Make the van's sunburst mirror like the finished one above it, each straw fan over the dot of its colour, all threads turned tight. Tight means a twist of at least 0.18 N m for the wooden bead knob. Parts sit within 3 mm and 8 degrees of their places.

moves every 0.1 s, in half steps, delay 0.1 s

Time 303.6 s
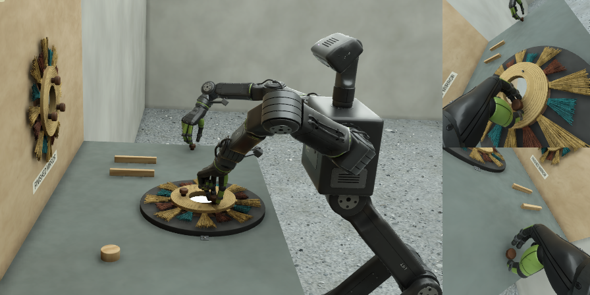C519 R482678803501600500434501425034t514522624i524571625m507571625r490541566l479539559e561620791 L506673645500600500547500412021t514471624i524436625m506435625r490459558l478459553e543583565

L502496498502536500500e493574459
L502496496502536500500e493580463
L501496496500536500500i499509498m500507497r499499499e493572473
L500498498498548502500e486584486
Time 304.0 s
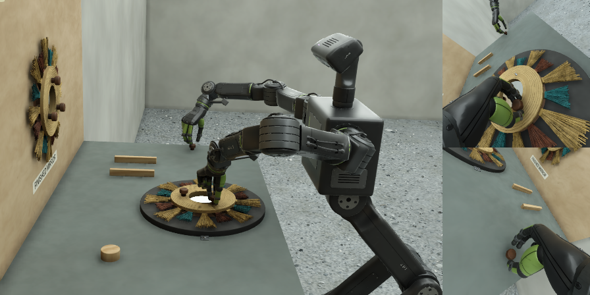C519 R482678803501600500434501425034t514522624i524571625m507571625r490541566l479539559e561620791 L506673645500600500518500402021t515471624i524436626m506435625r490458556l478458551e541598557

L501498496500572502500e476596501
L501498496502592500500
L501498496502604500500
L500496498500606502500e449524570
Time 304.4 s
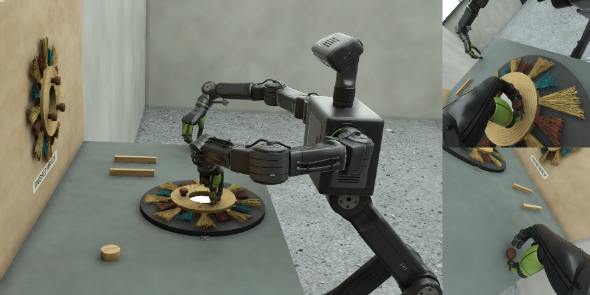C519 R482678803501600501434501425034t514522624i524571625m507571625r490541566l479539559e561619791 L506673645500600501461501408020t515471624i524436626m506435625r490458556l478458551e535614561

L500496498500592502500
L500496498500568502500
L502496498500538502500
hold
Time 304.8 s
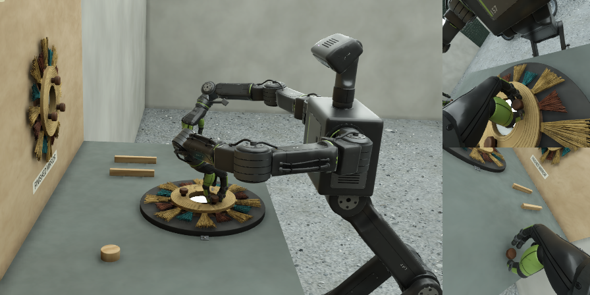C519 R482678803501600500434501425034t514522624i524571625m507571625r490541566l479539559e561620791 L505673645500600501421501439020t516471624i524436626m506435625r490458556l478458551e528617572

hold
L502498498500502500500
L502498498498512500500t500477492i497515495m500511496r500499500
L500496498498524500500t501471488i497518493m500514494e486494528
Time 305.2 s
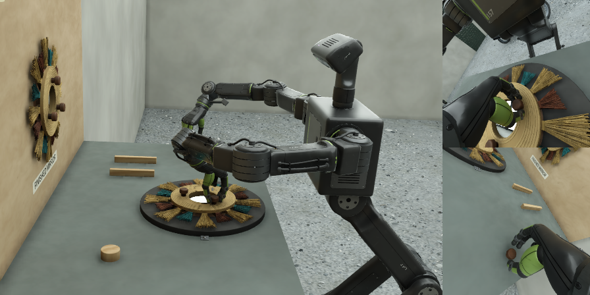C519 R482678803501600501434501425034t514522624i524571625m507571625r490541566l479539559e561620791 L505673645500600500418500443020t516471624i524436626m506436625r490458556l478458551e527617574

L500496498500530500500t501469488i497519493m500515494
L500496498500532500500
L502496498500530502500i497519493
L502498498500530502500
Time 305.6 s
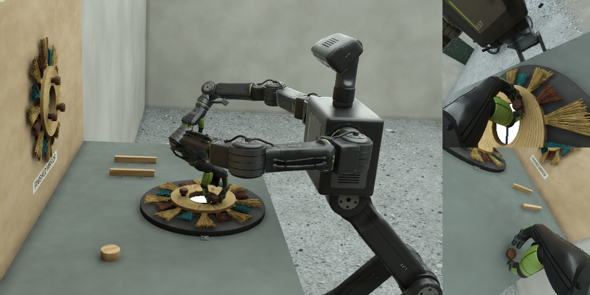C519 R482678803501600500434501425034t514522624i524571625m507571625r490541566l479539559e561620791 L505673645500600500407500462019t517470624i524436626m506436625r490457556l478458551e525617579

L500498498500532500500
L501498496500532500500e490492529
L502498496500530500500t498470488r500500499
L502498496498530500500
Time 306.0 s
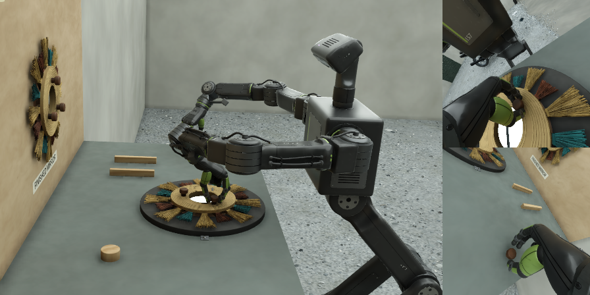C519 R482678803501600500434501425034t514522624i524571625m507571625r490541566l479539559e561620791 L505673645500600500401500486019t518470624i525437626m506437625r490457556l478458551e523616584

L501498496498524500500
L501498496500516502500t496470487
L500498498500512502500
L500498498500510500500
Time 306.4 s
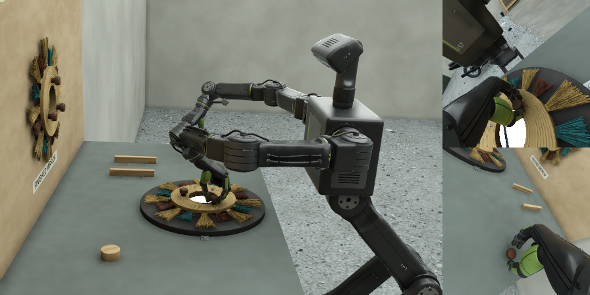C519 R482678803501600500434501425034t514522624i524571625m507571625r490541566l479539559e561620791 L505673645500600500400500497018t519470624i525437626m506437625r490457556l478458551e522616587

L500498498500510500500
L500498498500510502500t494470487
L500498498500512502500
L500498498500512500500
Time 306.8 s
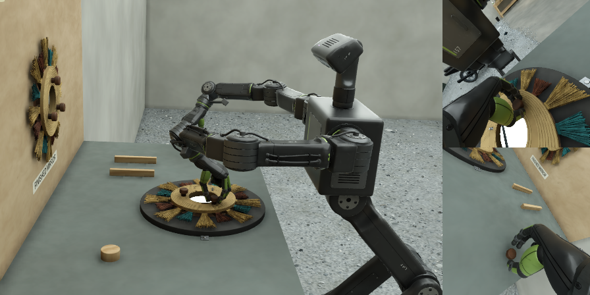C519 R482678803501600500434501425034t514522624i524571625m507571625r490541566l479539559e561620791 L505673645500600500400500505018t519469624i525437626m505437625r490457556l478458551e522616589

L500500498500510500500
L502500498500510502500t493471487
L502500498500512502500
L502498498500500500500
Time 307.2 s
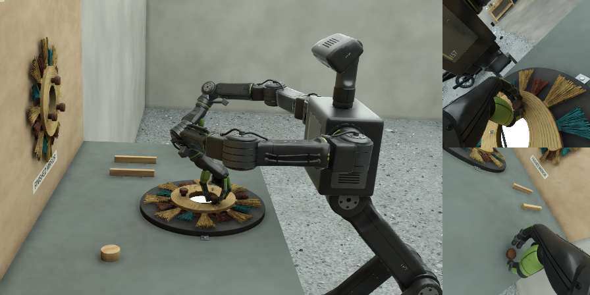C519 R482678803501600500434501425034t514522624i524571625m507571625r490541566l479539559e561620791 L505673645500600499401500512018t518469624i525437626m505437625r490457556l478458551e521616590

Lt492471487
hold
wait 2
Lt492470487
R498500500
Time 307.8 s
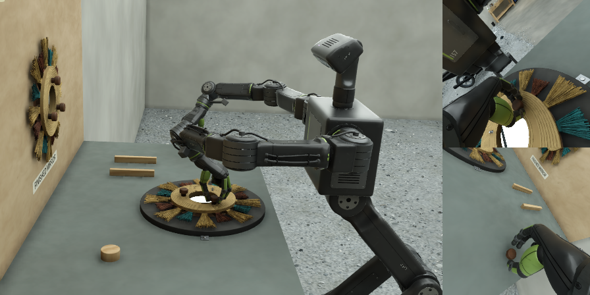C519 R482678803501600500434501425034t514522624i524571625m507571625r490541566l479539559e561620791 L505673645501600499400501509018t518470624i525438626m505436625r490457556l478458551e521616590

R494504499
R494510497
R498516498 Lt491470487
R502518498
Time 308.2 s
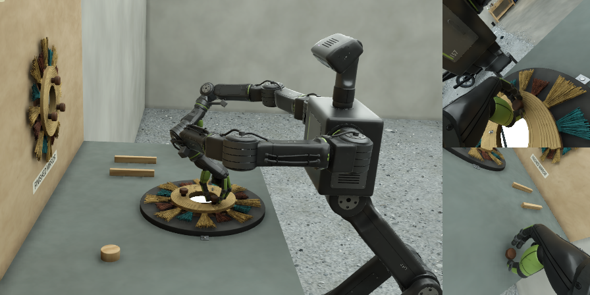C519 R481680803501600501434501425034t514522624i524571625m507571625r490541566l479539559e559621790 L505672645500600499400501509018t517470624i525438626m505436625r490457556l478458551e521616590

R502514498
hold
hold
Lt490471487m501514494
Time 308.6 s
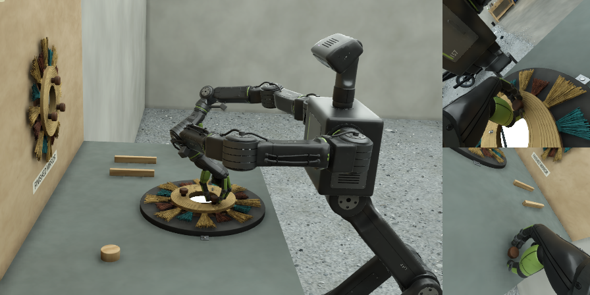C519 R481683803501600500434501425034t514522624i524571625m507571625r490541566l479539559e558621790 L505672645500600499400500509018t517470624i525438626m505436625r490457556l478458551e521616590

hold
R502498498t501505500i500494500m500494500 Lt497478492i497513495m501511496
Rt501511500i500488500m500488500 Lt497492498i499504499m499504499
Lt501501500i500499500m499500500
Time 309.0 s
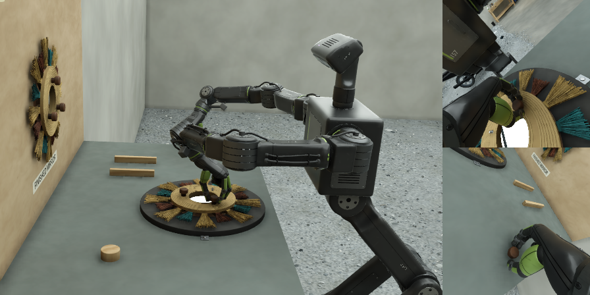C519 R481683804501600501434501425025t515526624i524566626m507566625r490541566l479539559e558622790 L505672645500600499400500509019t516470624i525438626m507436625r490457556l478458551e521616590

Rt500505501i500494500m499495500 Lt500503500i500497500m499497500
Rt500503499i499498499m499499499 Lt500504500i500495500m500495500
Rt501511497i498496498m499497498r500500498l500500498 Lt499507500i500491500m500492500r500502504l500502504
Rt502517494i498493497m500494497r500500497 Lt499506500i499492500r500501504l500501503
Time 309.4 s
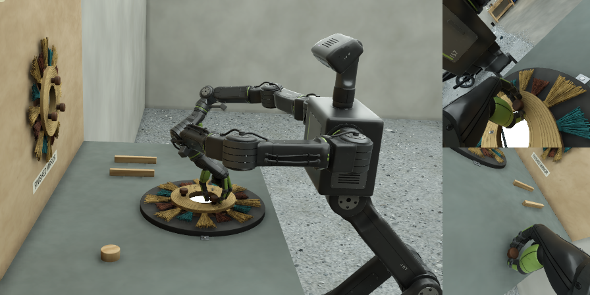C519 R481683804501600501434501425021t515527625i524563626m506563625r490541566l479539559e558621790 L505672645500600500400500510029t516475624i525432626m506430625r490458556l478459551e521616590

Ri499491497l500500497 Lt499503500i499496500m501498500r500502507l501502506
R502494496t502518495i499489497m500491497r500500497 L502496496
R502482496r500500497l501501498 L502484496i499501500r500500504l500500503
R504466497500498502500i498489497l501501498 L502468496r500500502l500500502
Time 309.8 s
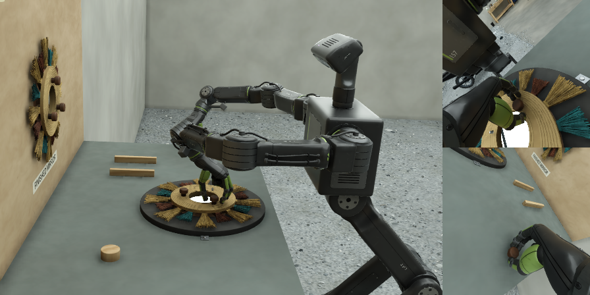C519 R481682803501600501434501425019t515529624i525563626m506562625r490540562l479540556e559621790 L505671645500600499400500510035t516478624i524428626m507428625r490460563l479461557e521616590

R506444487500492502500r500500497l501501498 L501446492500494500500r500500502l500500502
R507428475500486500500 L502434484500486500500r500500502e506468485
R510428451500472500500r500501497l500500498 L502452470500472500500r500500502e513470465
R515436427500456500500 L500478456502458500500l501500501
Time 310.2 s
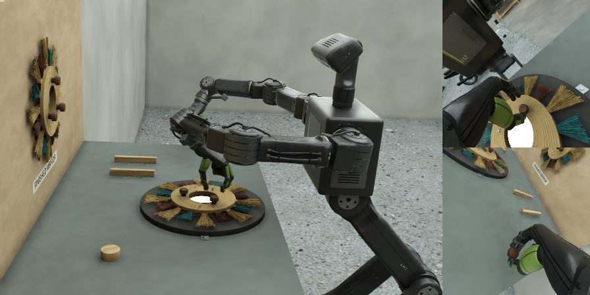C519 R482669798500600500444500417019t515529624i524563626m506562625r490541559l479541554e560617791 L505660642500600499400500499035t516478624i523428626m507428625r490459566l478461559e523610585

R520446406500442500500r500501498l499500498 L499494441502444500500
R522452392500434500500 L499498433500436500500
R523470386500430500500r499501498l500501499e472486486 L499498429500434500500
R523490386500428498500 L501498432500432500500e555498414
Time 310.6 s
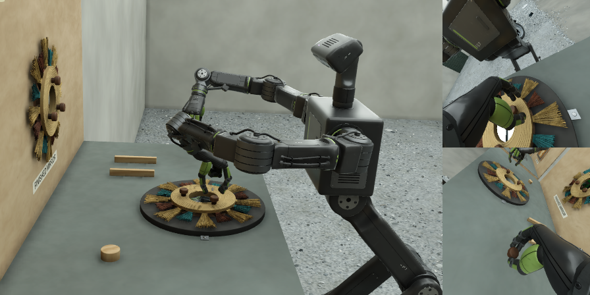C519 R485660776499600501487500401019t515529624i524563626m506562625r490542557l478541552e558615789 L504660628500600500411500455035t516478624i523428626m507428625r490459566l479461560e531611567

R523498386500428498500 L501498432500432500500e561498419
R523500386500428500500 L499498431500432500500e566500424
R523500386500428500500 L499500431502432500500e572502429
R523498386500428500500 L499498431502432502500
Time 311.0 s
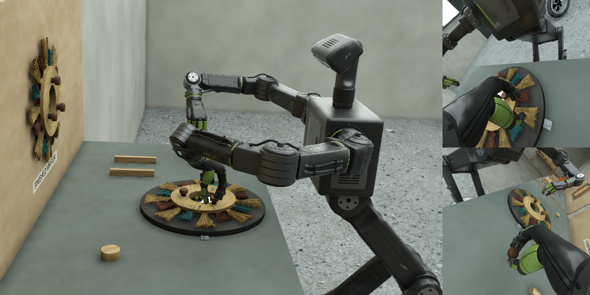C519 R490660752499600501541501409019t515529624i524563626m506562625r490542556l478541551e549613784 L504660614500600501445501417035t516478624i523428626m507428625r490459566l479461560e546611549

R523498386500428498500 L501498430500434502500
R523498386498430498500 L501498432500434500500
R523498386498430500500e433494439 L499498431500432500500
R523498388500430500500e433488429 L499500433500434500500
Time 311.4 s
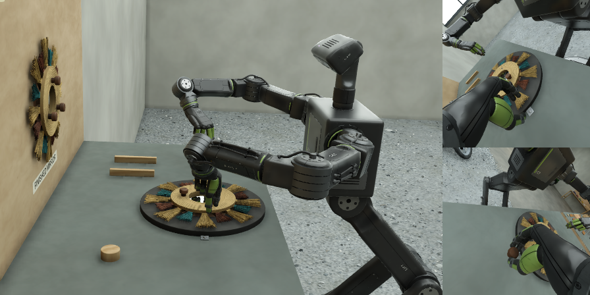C519 R494660727500600500582500442019t515529624i524563626m506562625r490542556l478541551e535613774 L503660599500600501492501400035t516478624i523428626m507428625r490459566l479461560e563612538

R523498388500430500500e436488421 L499498441500442500500
R523500388500430500500 L500500452500452500500
R523498388500430500500e442484402 L500504468500466500500
R523498388498428500500e450464391 L500510482500480500500
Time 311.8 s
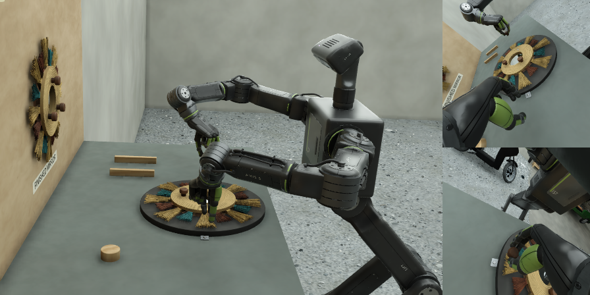C519 R498660703500600500600500492019t515529624i524563626m506562625r490542556l478541551e522610755 L502661588500600501528501404035t516478624i523428626m507428625r490459566l479461560e575613533

R522498390498428500500e459450380 L501508492
R522498394500432500500e470452373 L502502500498498502500
R520498406500440500500e483460383
R518502424500450500500e491476400 L504496502
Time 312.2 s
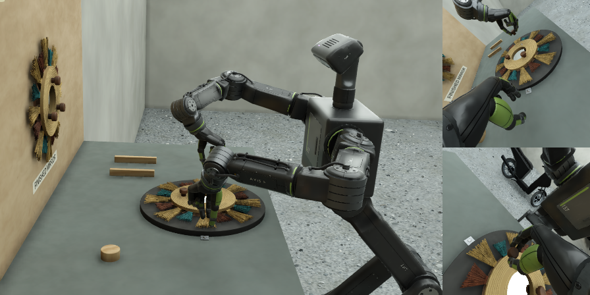C519 R502660679501600500591499542019t515529624i524563626m506562625r490542556l478541551e515600729 L502662587499600501532501405035t516478624i523428626m507428625r490459566l479461560e576614532

R511520449500466500500e493500429
R506540471500480500500
R504540488498490500500
R502530498
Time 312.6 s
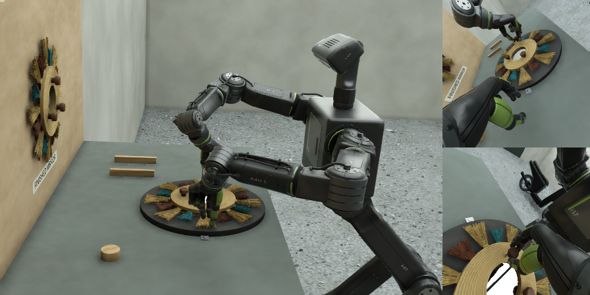C519 R503666671501600500582499558019t515529624i524563626m506562625r490542556l478541551e514603719 L502662587499600500532501405035t516478624i523428626m507428625r490459566l479461560e576614532

R502516502
R504506502
R504500502
hold
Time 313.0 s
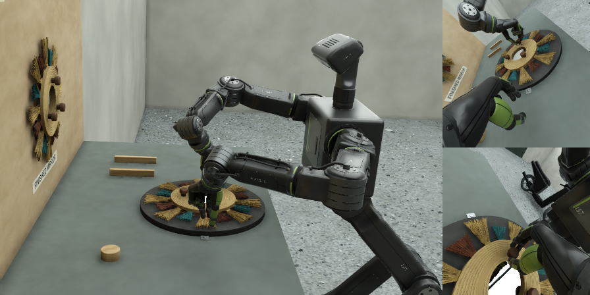C519 R504669671501600500582499558019t515529624i524563626m506562625r490542556l478541551e513604719 L502662587499600500532501405035t516478624i523428626m507428625r490459566l479461560e576614532

hold
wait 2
R501498506 L501498506
hold
hold
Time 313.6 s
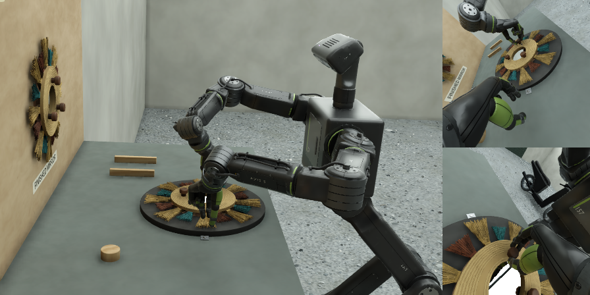C519 R504669672501600500582499558019t515529624i524563626m506562625r490542556l478541551e513604719 L502662587499600500532501405035t516478624i523428626m507428625r490459566l479461560e576614532

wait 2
R504500502
R506502503502500502500
R504504502
R502504502
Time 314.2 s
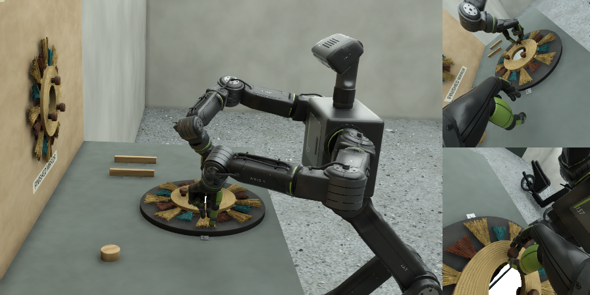C519 R504670672500600501582500558019t515529624i524563626m506562625r490542556l478541551e513604719 L502662587499600500532501405035t516478624i523428626m507428625r490459566l479461560e576614532

R502508502
R502510502
R502498502
hold
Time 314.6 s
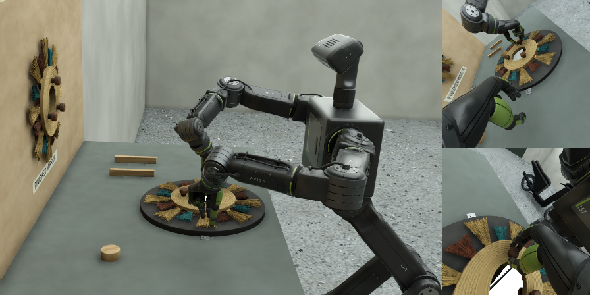C519 R504671672500600501582500558019t515528624i524563626m506562625r490542556l478541551e513605719 L502662587499600500532501405035t516478624i523428626m507428625r490459566l479461560e576614532

hold
hold
hold
hold
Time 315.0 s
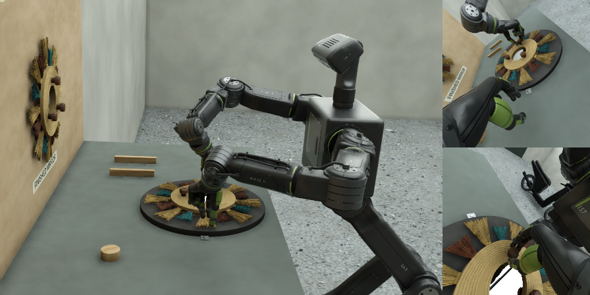C519 R504671672500600501582500558019t515529624i524563626m506562625r490542556l478541551e513605719 L502662587499600500532501405035t516478624i523428626m507428625r490459566l479461560e576614532

hold
hold
R500500502
hold
R500500498t501518494m500493497r500501499l500500499
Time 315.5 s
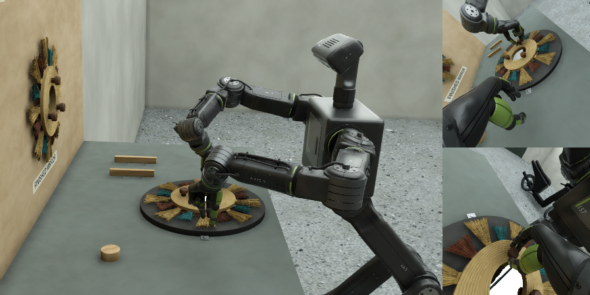C519 R504671672500600501582500558019t515529624i524563626m506562625r490542556l478541551e513605719 L502662587499600500532501405035t516478624i523428626m507428625r490459566l479461560e576614532

R502500498
R504500499
R506500503
R507500505
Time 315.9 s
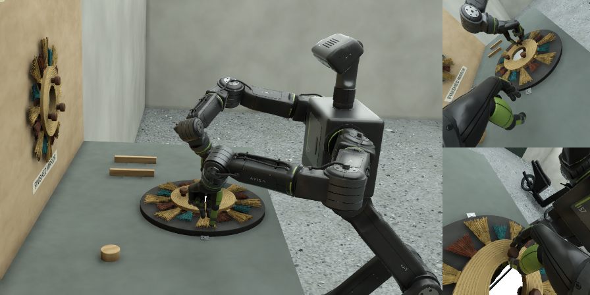C519 R504671671500600501582500558019t514529624i525563626m507562625r490543555l478541550e513605719 L502662587499600500532501405035t516478624i523428626m507428625r490459566l479461560e576614532

hold
R503500506
R499498506
R497498506
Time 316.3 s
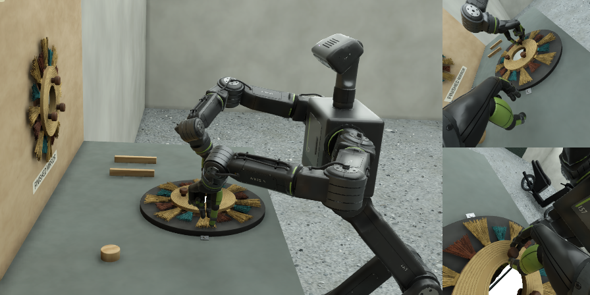C519 R504671672500600501582500558019t514529624i524563626m507562625r490543555l478541550e513605720 L502662587499600500532501405035t516478624i523428626m507428625r490459566l479461560e576614532

R498500502
R496500499
R498500500t504518495i497489497
R502500500
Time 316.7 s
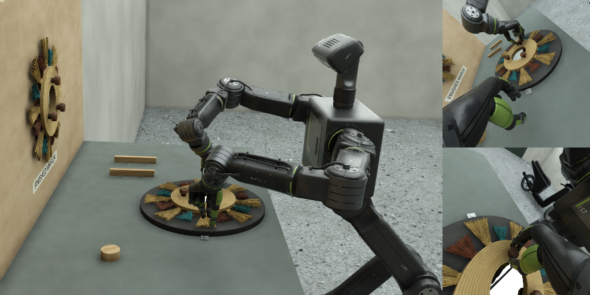C519 R504671672500600501582499558019t513529624i524563626m507563626r490543555l478541550e513606719 L502662587499600500532501405035t516478624i523428626m507428625r490459566l479461560e576614532

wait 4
R502500502
R502502502
hold
R502498502
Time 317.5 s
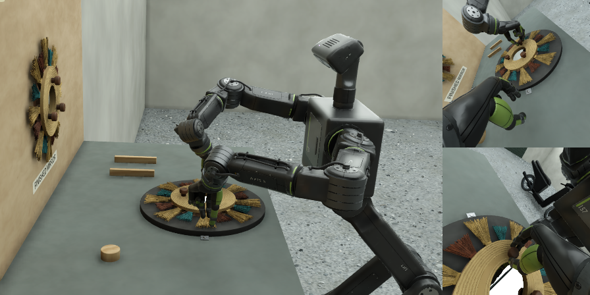C519 R504671672500600501582499558019t514529624i523563626m507563626r490543555l478541550e513606719 L502662587499600500532501405035t516478624i523428626m507428625r490459566l479461560e576614532

hold
Rt504517495i498488496
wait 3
R498500502498520500500
R496500501496544499500
R496502501496574499500e501510540
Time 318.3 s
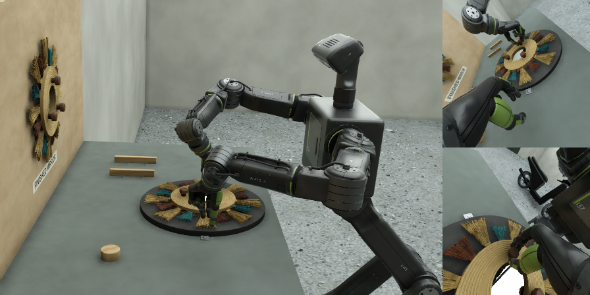C519 R504671672501600500589500545019t514530624i524564626m507563626r490543555l478541550e513607722 L502662587499600500532501405035t516478624i523428626m507428625r490459566l479461560e576614532

R496502503498598500500
R498500504500610500500e510500576
R498500504500612500500
R497500506500614500500e526490594
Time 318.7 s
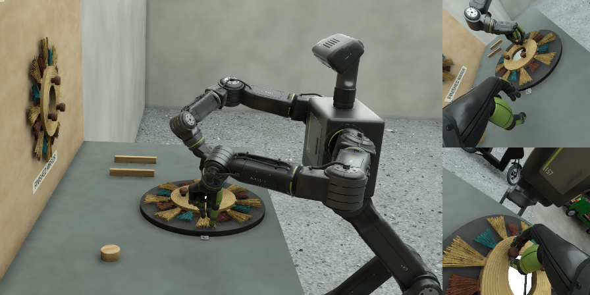C519 R504672672501600500592499461019t515530624i524564626m507563626r490543555l478541550e515607737 L502662587499600500532501405035t516478624i523428626m507428625r490459566l479461560e576614532

R499500506498614502500
R499500506498612502500e543476592
R499500506498612500500
R499500504500606500500e543450556
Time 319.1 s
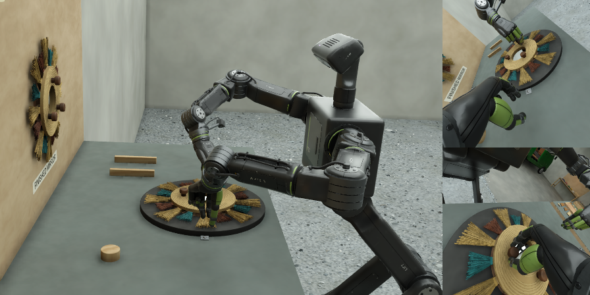C519 R504672672500600500543500410019t515530624i524564626m507563626r490543555l478541550e524602756 L502662587499600500532501405035t516478624i523428626m507428625r490459566l479461560e576614532

R501500504500600500500
R501500504498576500500e531426506
R501500504498546502500
R501500504500528502500
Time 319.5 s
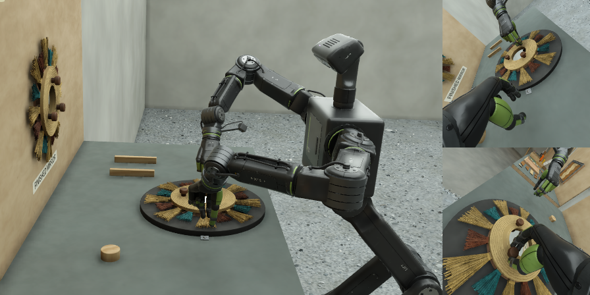C519 R504672672500600499490499401019t515530624i524564626m507563626r490543555l478541550e530589758 L502662587499600500532501405035t516478624i523428626m507428625r490459566l479461560e576614532

R501500504500522500500
R501500504500522500500
R501500504500522500500
R501500504502520500500
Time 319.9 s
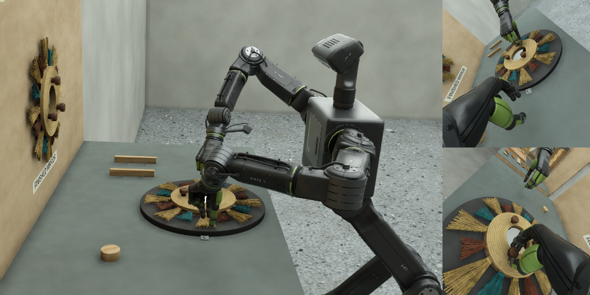C519 R504671672501600499473499404019t515530624i524564626m507563626r490543555l478541550e532580753 L502662587499600500532501405035t516478624i523428626m507428625r490459566l479461560e576614532

R499500504502522500500e509452459
R501500504502522500500e508464467
R501500504500522500500e504480482
R503502504500526500500e499510510
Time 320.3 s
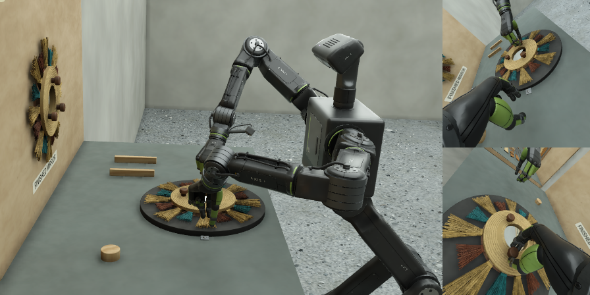C519 R504671672501600500458500409019t516530624i524564626m507563626r490543555l478541550e534573747 L502662587499600500532501405035t516478624i523428626m507428625r490459566l479461560e576614532

R503502504500536500500
R504500502500544500500
R501500504500548500500
R502500502500548500500
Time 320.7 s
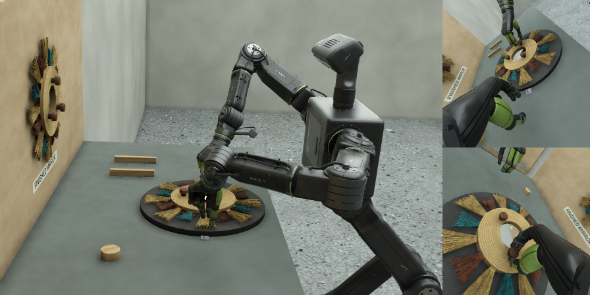C519 R504672672501600499434500425019t515530624i524564626m507563626r490543555l478541550e532582754 L502662587499600500532501405035t516478624i523428626m507428625r490459566l479461560e576614532

R502500502500566500500e477520479
R502500500500592500500
R502500500500608500500e459502412
R502500498500612500500
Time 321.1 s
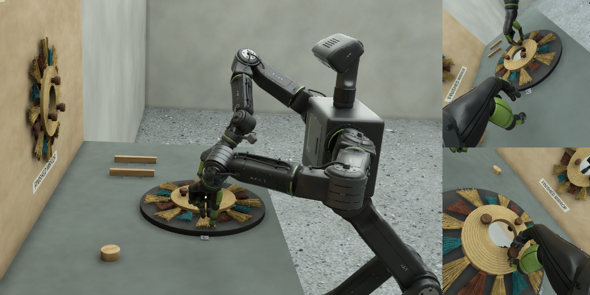C519 R504672672501600499403501478019t515529624i524563626m507562625r490543555l478541550e525584745 L502662587499600500532501405035t516478624i523428626m507428625r490459566l479461560e576614532

R502500498500612500500e470498389
R502500498500612500500
R502498498500610500500e472536420
R502498498498610498500
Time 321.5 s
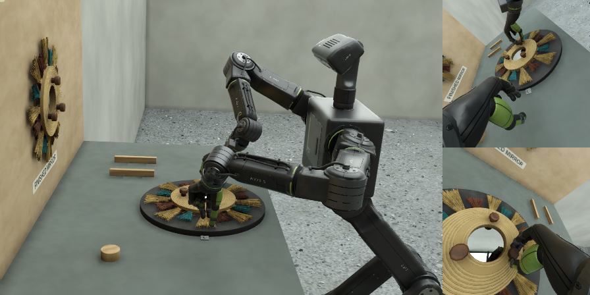C519 R504672672500600500417500556019t513529624i523562626m507562626r490543555l478541550e519587725 L502662587499600500532501405035t516478624i523428626m507428625r490459566l479461560e576614532

R500496498498598498500e489520442
R500494498500578498500
R500494498500548500500
R500494498498520500500
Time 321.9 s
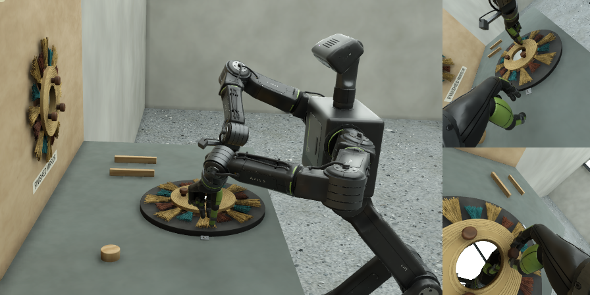C519 R504671672500600500461500592019t513529624i523562626m507563626r490543555l478541550e517591716 L502662587499600500532501405035t516478624i523428626m507428625r490459566l479461560e576614532

hold
hold
R500498498498496500500t505516496i499490497
R500500498500490500500t502507499i499496499m500496499
